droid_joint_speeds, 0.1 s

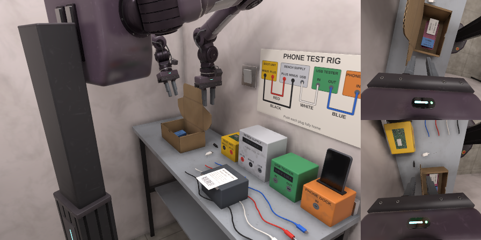R joints 102 16 -121 93 -62 10 -84, 483 -62 231, 0 -1 -100, -94 35 0, 28. L joints 94 42 -117 77 -57 29 -153, 545 215 220, -8 -38 -92, -98 20 0, 28. Torso joints 939. Base. Camera -369 -681 546, 69 64 -35, 67 -74 -5

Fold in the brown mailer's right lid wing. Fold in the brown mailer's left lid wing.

[0.00, 0.00, 0.00, 0.01, 0.00, -0.01, 0.01, 0.75, -0.09, -0.37, -0.11, -0.81, -0.01, 0.49, -0.27, 0.75, 0.001, 0.000, 0.000, 0.00]
